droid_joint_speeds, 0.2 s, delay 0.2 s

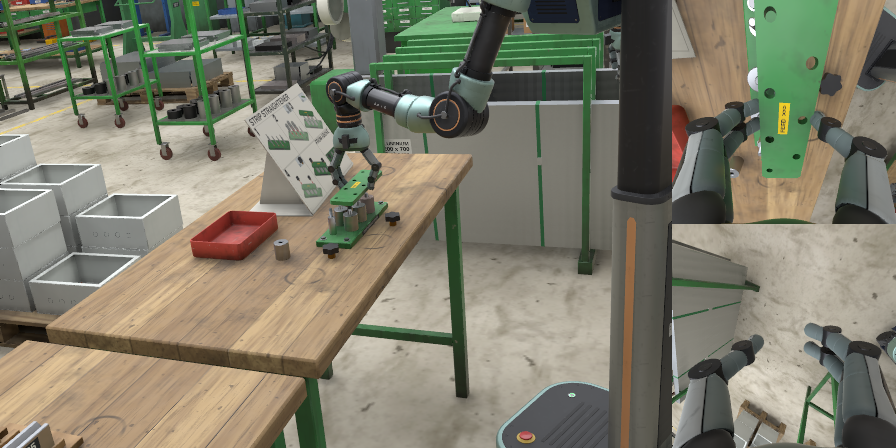R joints -33 83 70 77 -43 -148, 347 -760 175, 15 -30 -94, -71 63 -32, 45, tips 0 -31 146, 12 30 147, -12 30 147. L joints 12 12 89 12 -101 23, 484 310 113, 0 0 -100, -92 -39 0, 52, tips 0 37 145, 12 -32 147, -12 -32 147. Torso joints 916. Base. Camera -791 1574 722, 68 -63 -37, -71 -70 -11

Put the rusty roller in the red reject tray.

[0.05, -0.03, 0.00, -0.05, -0.04, 0.00, 0.64, 0.000, 0.000, 0.000, 0.000, 0.000, 0.000, 0.000, 0.000, 0.000, -0.14, -0.03, 0.19, -0.02, -0.05, 0.04, 0.71, 0.000, 0.000, 0.000, 0.000, 0.000, 0.000, 0.000, 0.000, 0.000, 0.000, 0.000, 0.000, 0.00]
